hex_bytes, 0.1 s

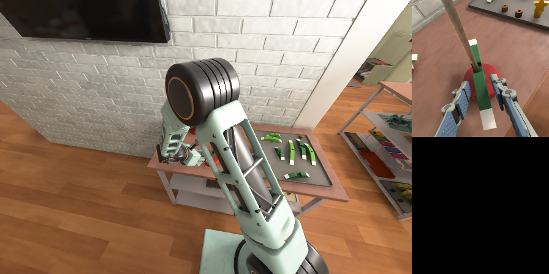R -1 604 454, 52 71 47, 67 0 -74, 42. Base. Camera 687, 0 71 71, 100 0 0

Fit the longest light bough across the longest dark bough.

82182770F800800800B21800800800
